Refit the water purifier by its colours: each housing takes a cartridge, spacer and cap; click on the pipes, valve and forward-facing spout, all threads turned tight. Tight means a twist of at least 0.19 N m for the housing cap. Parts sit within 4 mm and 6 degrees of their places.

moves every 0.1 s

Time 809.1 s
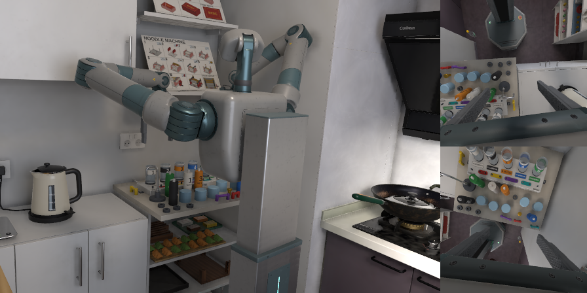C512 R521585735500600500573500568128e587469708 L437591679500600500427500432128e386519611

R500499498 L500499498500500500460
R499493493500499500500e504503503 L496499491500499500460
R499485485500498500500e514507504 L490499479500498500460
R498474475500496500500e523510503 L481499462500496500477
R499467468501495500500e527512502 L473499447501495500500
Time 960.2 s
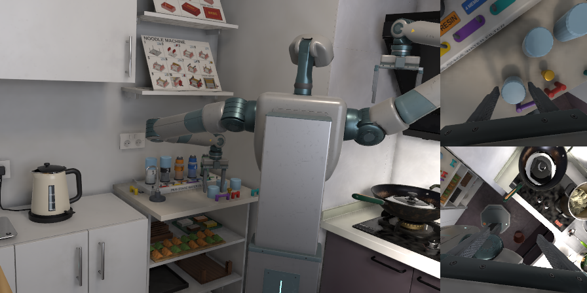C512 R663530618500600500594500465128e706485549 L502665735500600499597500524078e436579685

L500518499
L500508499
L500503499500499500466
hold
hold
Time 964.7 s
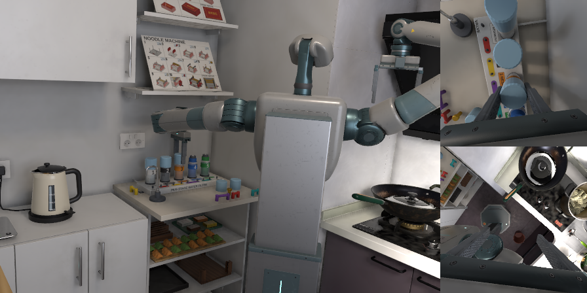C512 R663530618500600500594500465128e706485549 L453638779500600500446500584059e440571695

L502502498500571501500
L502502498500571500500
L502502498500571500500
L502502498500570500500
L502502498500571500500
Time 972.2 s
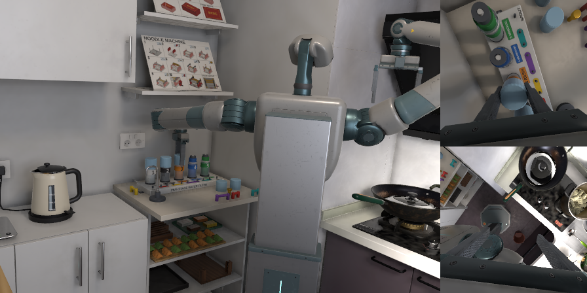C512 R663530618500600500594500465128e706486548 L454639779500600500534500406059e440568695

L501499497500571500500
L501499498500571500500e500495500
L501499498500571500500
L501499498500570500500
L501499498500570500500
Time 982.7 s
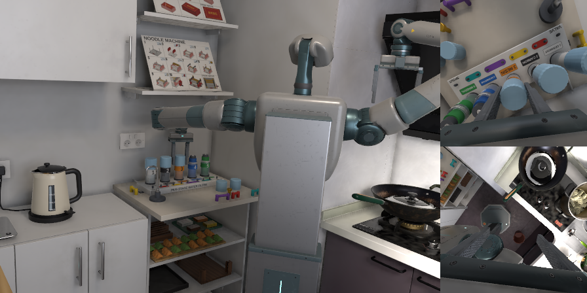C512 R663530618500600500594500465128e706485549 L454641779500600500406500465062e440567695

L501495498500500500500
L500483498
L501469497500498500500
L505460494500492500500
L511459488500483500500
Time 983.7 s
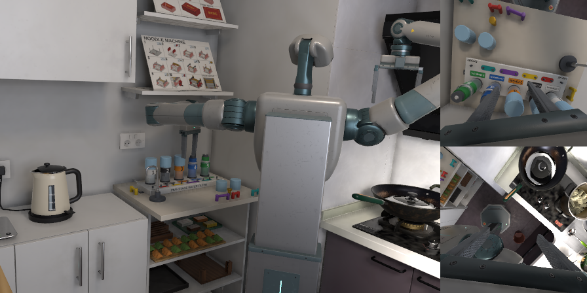C512 R663530618500600500594500465128e706485549 L468627767500600501453500412077e434562689

L546521480500448499500
L547525484499447499500
L547526489500446499500
L545527492500444499500
L545527497500442499500
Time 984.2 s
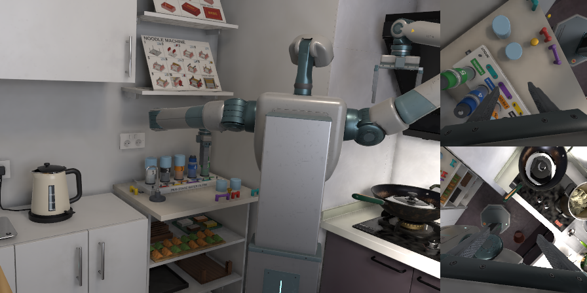C512 R663530618500600500594500465128e706485549 L486638762500600500525500403077e438568692

L546527500500441499500
L551526504500442499500
L552524507500447500500e532520526
L546520507500457500500
L535514506500468500500
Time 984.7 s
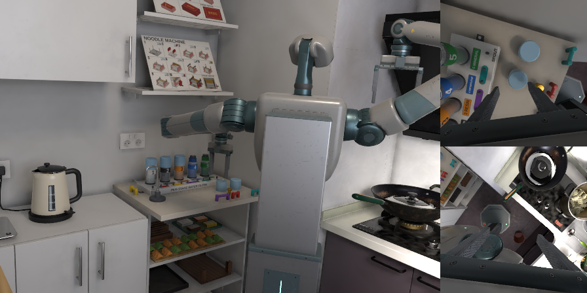C512 R663530618500600500594500465128e706486549 L509650764500600500590500457077e450577702

L520507502501482500500
L508503500501492500500
hold
L500499499
hold
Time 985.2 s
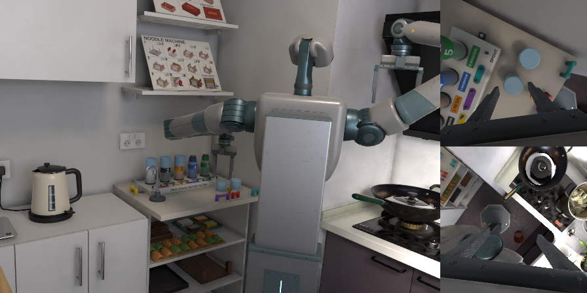C512 R663530618500600500594500465128e706486548 L513651764500600500595500468077e453579704

L500502499
L500516499
L499530499
L499539499
L498537500
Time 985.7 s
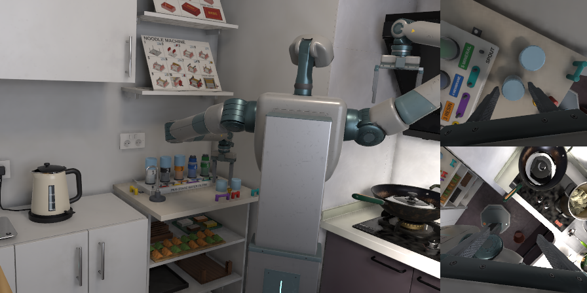C512 R663530618500600500594500465128e706486548 L513662764500600500595500467077e454583703

L499528500
L500517499
L500507499
L500502498500500500467
hold
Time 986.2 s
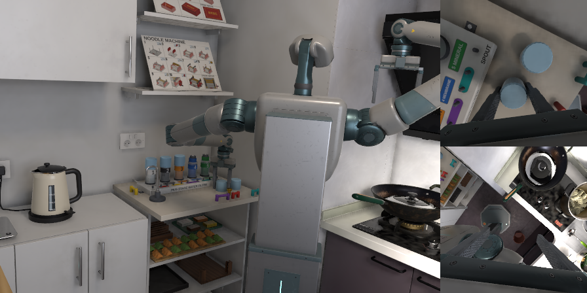C512 R663530618500600500594500465128e706486548 L513668764500600500595500468059e455586703

hold
hold
L500497500500499500500
L498487501500493500500
L495474503500484500500
L488461506500470500500
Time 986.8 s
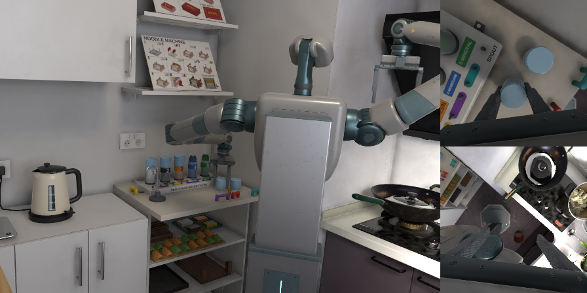C512 R663530618500600500594500465128e706486548 L512663765500600500598500479059e455585703

L483452510500457500500
L478448513500449500500
L475448516500445500500
L471450519500444500500
L469453521500443500500
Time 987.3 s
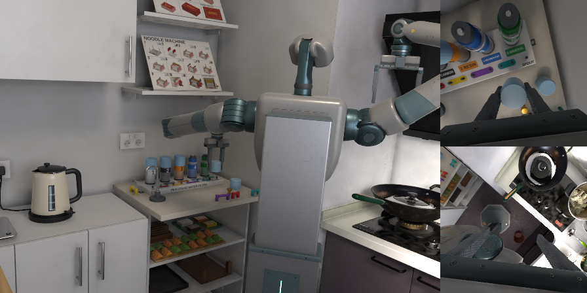C512 R663530618500600500594500465128e706486548 L501641772501600500584500555059e451577703

L468458522500443500500
L468465520500444500500
L470472518500444501500
L473479516500444501500
L475485514500443501500
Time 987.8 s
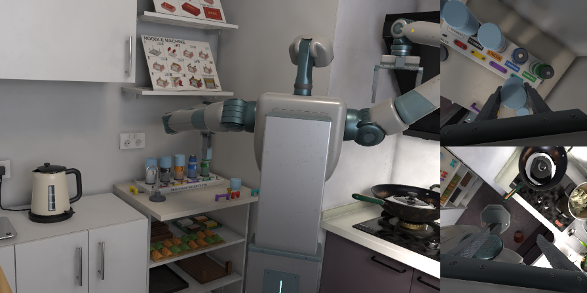C512 R663530618500600500594500465128e706486548 L488628781500600500512500599059e451572705

L476490513500443500500
L475494514500443500500
L474497515500444500500
L473499517500447501500
L473501516500452501500
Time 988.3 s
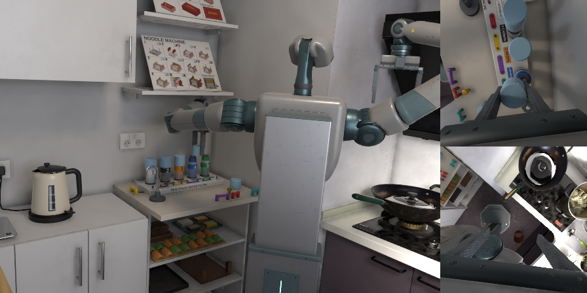C512 R663530618500600500594500465128e706486548 L477626789501600499433501574059e454571707

L477501514501461501500
L483501510501472501500
L491500505501484501500
hold
hold
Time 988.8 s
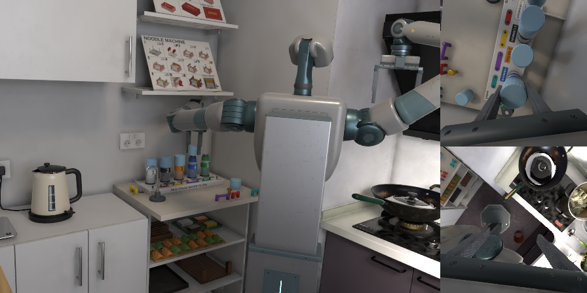C512 R663530618500600500594500465128e706486548 L471627792500600500413500548059e456571709

hold
L500503499
L500508499
L500518499
L501525498
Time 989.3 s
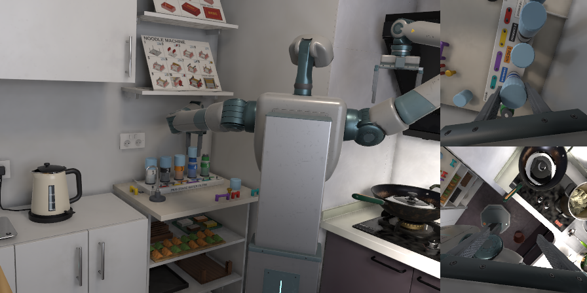C512 R663530618500600500594500465128e706486548 L471631792500600500413500549059e457572709

L501526498
L501521499
L500512499
L500506499500504499500
L500506499499524499500
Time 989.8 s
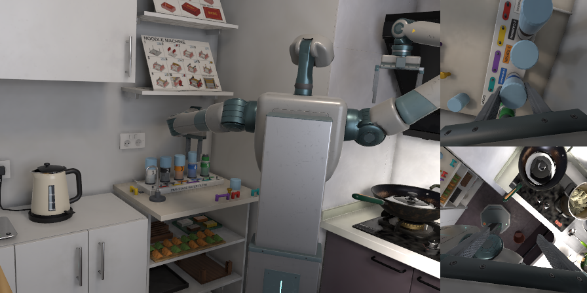C512 R663530618500600500594500465128e706486548 L471637792499600501414499551059e457575708

L500506499499546499500
L501506500499563500500
L501504498498569499500
L501503498500570500500
L501503498500570501500
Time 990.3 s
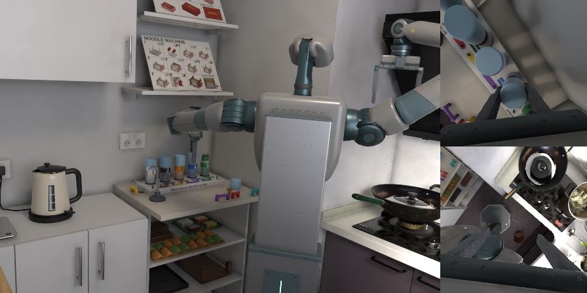C512 R663530618500600500594500465128e706486549 L471638793500600500491500600059e457573708

L501503499500571501500
L501503499500571500500
L501503499500571500500
L501503499500570500500
L501503499500570500500
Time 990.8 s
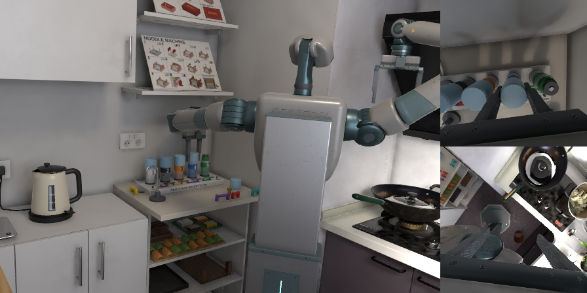C512 R663530618500600500594500465128e706486549 L471638792500600500583500556059e456571709

L501503499501571500500
L501502499501571500500
L501502499501571500500
L501502499501570500500
L501502499501571500500
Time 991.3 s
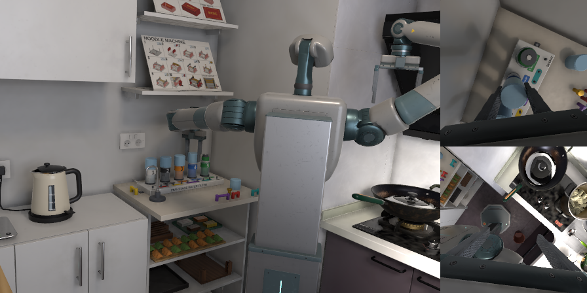C512 R663530618500600500594500465128e706486549 L471638792500600500589500455059e456570709

L501502499501571500500
L501502499501571500500
L502502499500570500500
L502502499500570500500
L502502499500571500500
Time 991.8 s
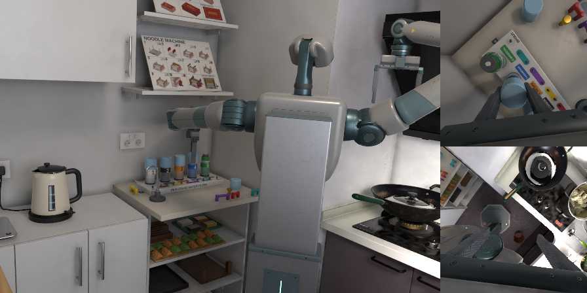C512 R663530618500600500594500465128e706486549 L471638793500600500503500400059e456568709

L501502499500571500500
L501502499500571500500
L501502498500570500500
L501502498500569500500
L501502498500551500500
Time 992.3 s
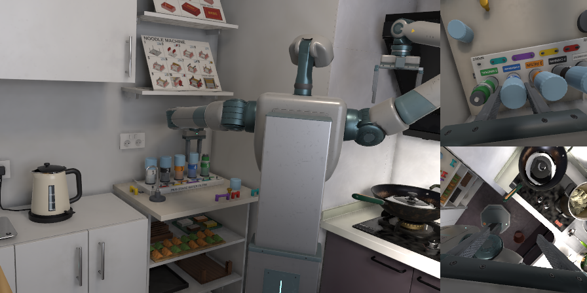C512 R663530618500600500594500465128e706486549 L471638793500600500415500448059e455567709

L501502498500527500511
L501501498500492500500
L501500499500461500500
L501498499500441499500
L501498499500434499500
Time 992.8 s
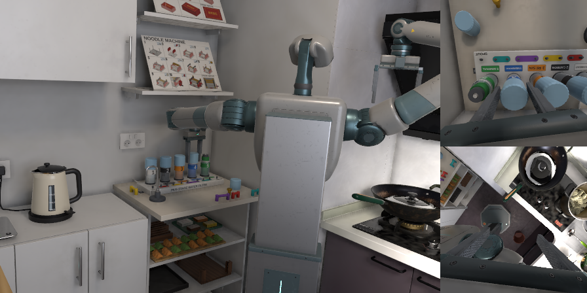C512 R663530618500600500594500465128e706486548 L471639792500600500437500422070e455568709

L500498499500432500500
L500498499500432500500
L500499499500432500500
L500499499500432500500
L500499499500432500500
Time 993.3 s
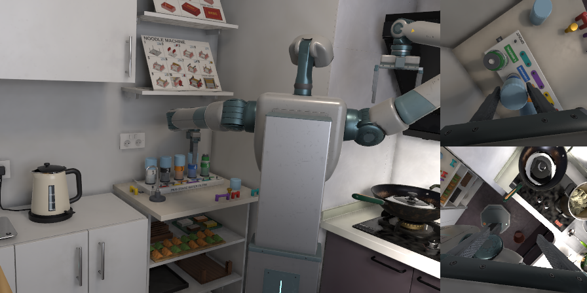C512 R663530618500600500594500465128e706486548 L471639793500600500526500403070e455569709

L501499499500432500500
L501499498500432500500
L501498499500431500500
L500498499500431500500
L500499499500432500500
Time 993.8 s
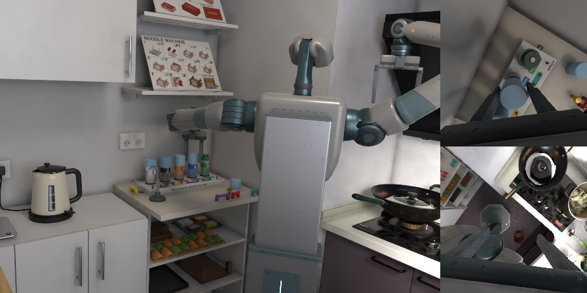C512 R663530618500600500594500465128e706486548 L471639793501600500599499484070e456570709

L500499499500432500500
L500499499500432500500
L500499499500432501500
L501499498500432501500
L501499498500432500500
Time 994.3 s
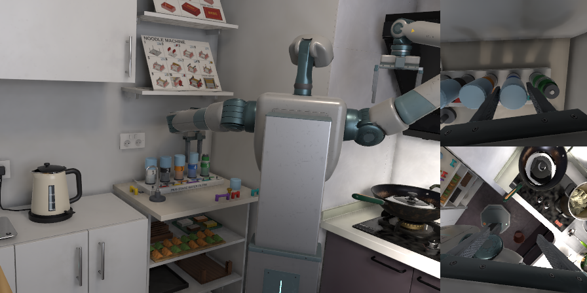C512 R663530618500600500594500465128e706486548 L471639792500600500564500577070e456572708

L500499498500432500500
L500499499500432500500
L500499499500432500500
L501498499500431500500
L500498499500431500500
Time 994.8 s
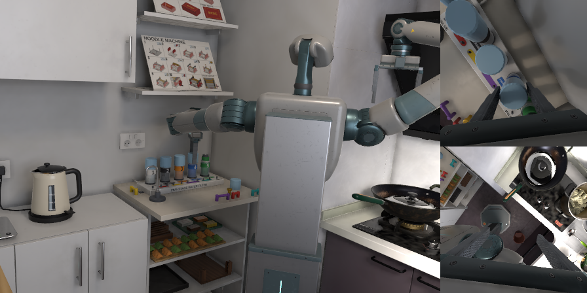C512 R663530618500600500594500465128e706486548 L471639793500600500465500594070e456574708

L500499499500432500500
L500499498500434500500
L500499499500451500500
L500498499500473500500
hold
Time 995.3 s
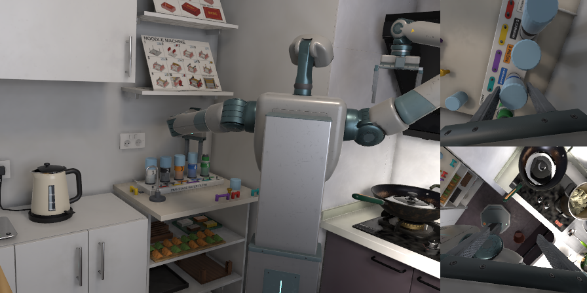C512 R663530618500600500594500465128e706486548 L471639793500600500411500545070e457575708

L501499499500498500500
hold
L501499499500502500486
L500499498500519500500
L501499498500542500500
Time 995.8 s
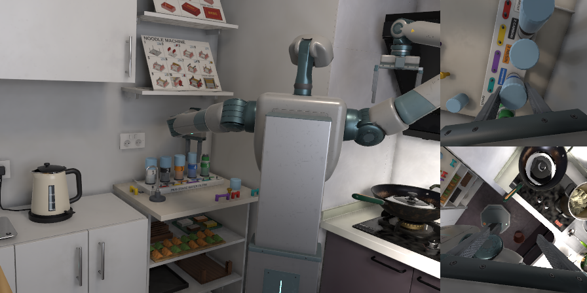C512 R663530618500600500594500465128e706486548 L471639793500600500416500555059e457575708

L501499498500561500500
L501499498500568500500
L501499498500570500500
L501499498500570500500
L501499498500570500500
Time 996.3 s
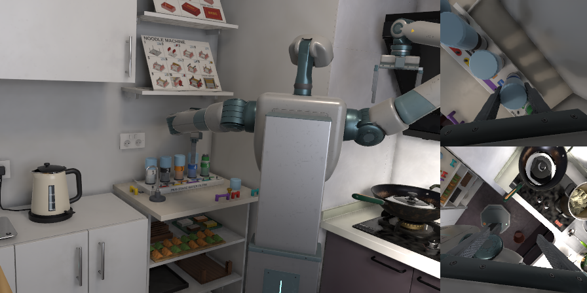C512 R663530618500600500594500465128e706486548 L471639793500600500503500600059e456573708

L501499498500570500500
L501499499500570500500
L501499499500570500500
L501499499500570500500
L501499499500570500500
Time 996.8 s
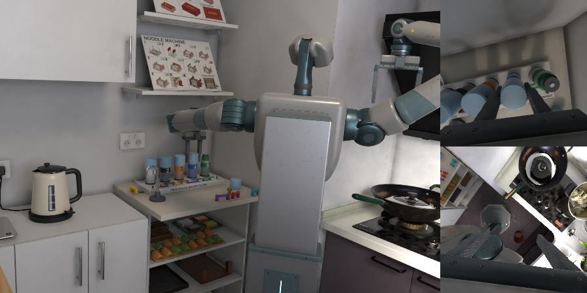C512 R663530618500600500594500465128e706486548 L471639792500600500589500545059e456572708

L501499499500570500500
L501499499500570500500
L501499499500570500500
L501499499500570500500
L501499499500570500500
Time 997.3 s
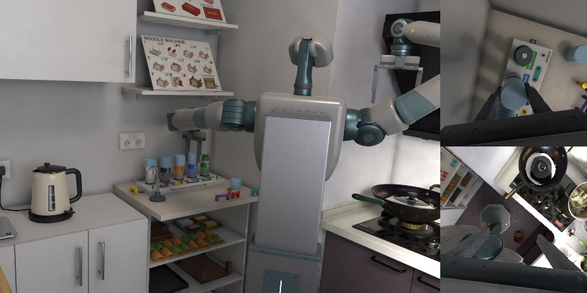C512 R663530618500600500594500465128e706486548 L471639792500600500582500443059e456570709

L501499499500570500500
L501499499500570500500
L501499499500570500500
L502499499500570500500
L502499499500570500500
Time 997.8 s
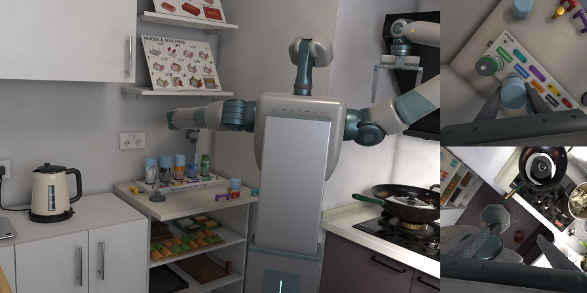C512 R663530618500600500594500465128e706486548 L471640793500600500490500400059e455569709

L502499499500570500500
L502499499500570500500
L502499498500570500500
L501499498500570500500
L501499498500570500500
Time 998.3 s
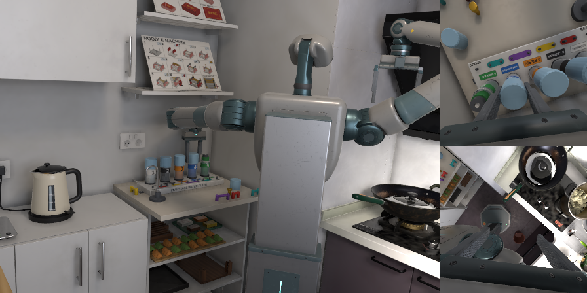C512 R663530618500600500594500465128e706486548 L471640793500600500408500461059e455568709

L501499498500557500500
L501499498500534500500
L501499498500501500511
L501498498500468500500
L501499498500444500500
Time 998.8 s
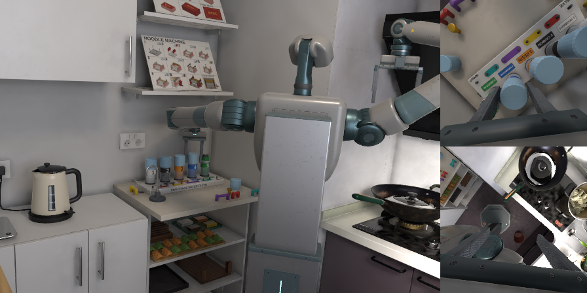C512 R663530618500600500594500465128e706486548 L471640793500600500403500477070e455567709

L500498499500433500500
L500499499500431500500
L500499499500430500500
L500499499500430500500
L500498499501430500500
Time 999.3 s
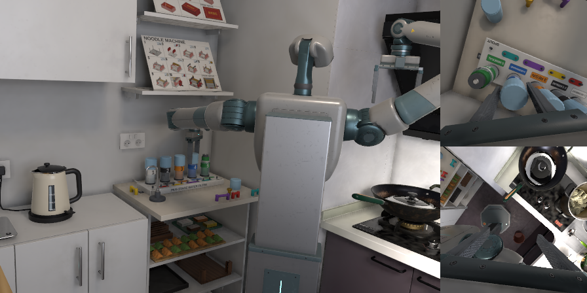C512 R663530618500600500594500465128e706486548 L471640793500600499473499404070e456568709

L500498499501430500500
L500499498500430500500
L501499498500430500500
L501499499500431500500
L501499499500431500500
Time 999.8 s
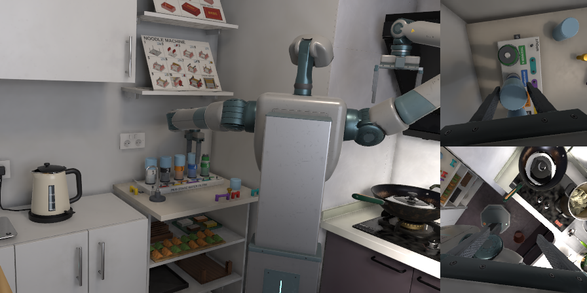C512 R663530618500600500594500465128e706486548 L471640792500600500571500430070e456570709

L500499499500430500500
L500499499500430500500
L500499499500430500500
L501499499500431500500
L501498499500430500500
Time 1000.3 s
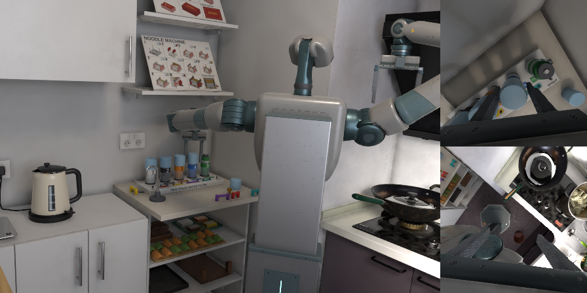C512 R663530618500600500594500465128e706486548 L471640793501600500598499518070e456571709

L500498499500430501500
L500498499500430501500
L500499498500431500500
L500499498500431500500
L500499498500430500500
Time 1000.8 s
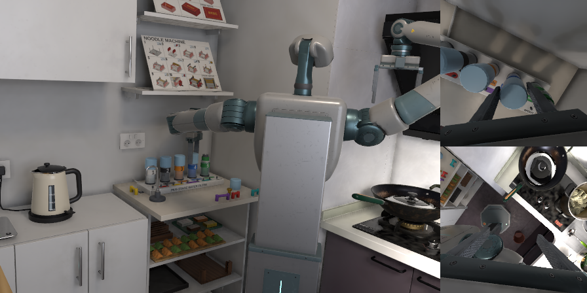C512 R663530618500600500594500465128e706486548 L471640792500600500522500598070e456573708

L500499499500430500500
L501499499500430500500
L500499499500430500500
L500499499500430500500
L500499498500437500500
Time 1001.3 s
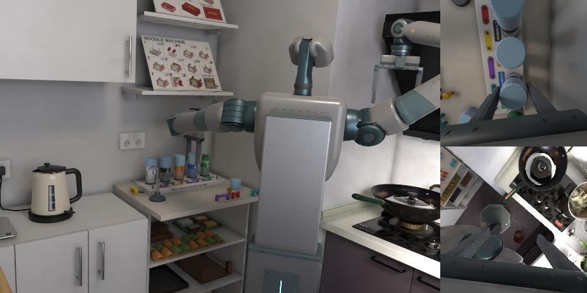C512 R663530618500600500594500465128e706486548 L471640793501600500425500566070e457575708

L501498499500459500500
L500498499500481500500
hold
hold
L501499499500500500500
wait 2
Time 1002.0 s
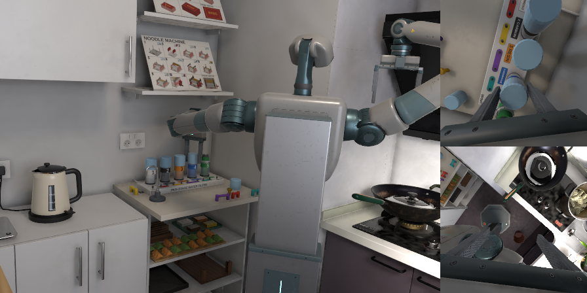C512 R663530618500600500594500465128e706486548 L471640793500600500410500544070e457576708

L500499499500524500485
L500499499500548500500
L501499498500565500500
L501499498500569500500
L501499498500569500500
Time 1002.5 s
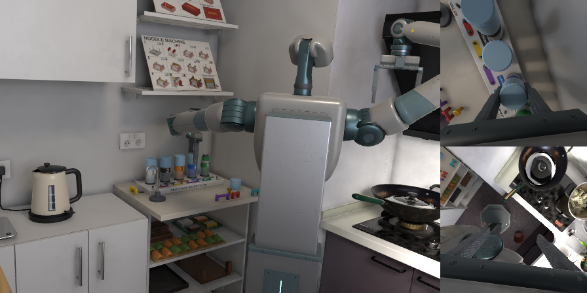C512 R663530618500600500594500465128e706486548 L471640793500600500466500594059e457574708

L501499498500570500500
L501499498500570500500
L501499499500570500500
L501499499500570500500
L501499499501570500500
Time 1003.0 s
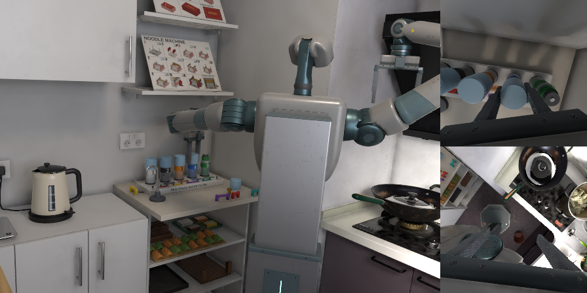C512 R663530618500600500594500465128e706486548 L471640792500600500566500575059e456572709

L501499499500570500500
L501499499500570500500
L501499499500570500500
L501499499500570500500
L501499499500570500500
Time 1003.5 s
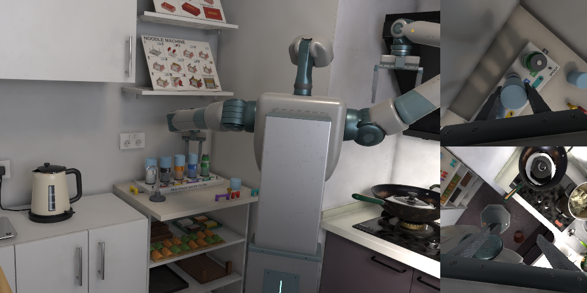C512 R663530618500600500594500465128e706486548 L471640792500600500598500478059e456571709

L501499499500570500500
L501499499500570500500
L501499499500570500500
L502499499500570500500
L502499499500570500500
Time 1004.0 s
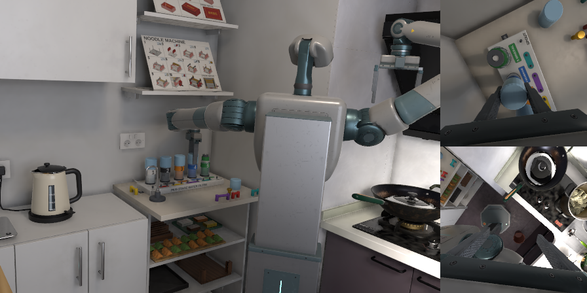C512 R663530618500600500594500465128e706486548 L471640793500600500528500404059e455569709

L502499499500570500500
L502499499500570500500
L502499498500570500500
L502499498500570500500
L501499498500570500500
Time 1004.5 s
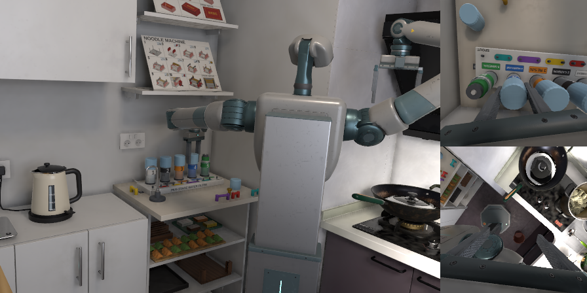C512 R663530618500600500594500465128e706486548 L471640793500600500437500422059e455568709

L501499498500570500500
L501499498500569500500
L501499498500553500500
L501499498500529500511
L501498498500494500500
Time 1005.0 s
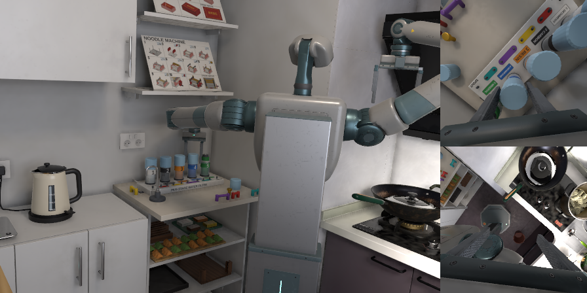C512 R663530618500600500594500465128e706486548 L471640793500600500400500499070e455567709

L500498499500464500500
L500498499500444500500
L500499499500436500500
L500499499500433500500
L500499499500433500500
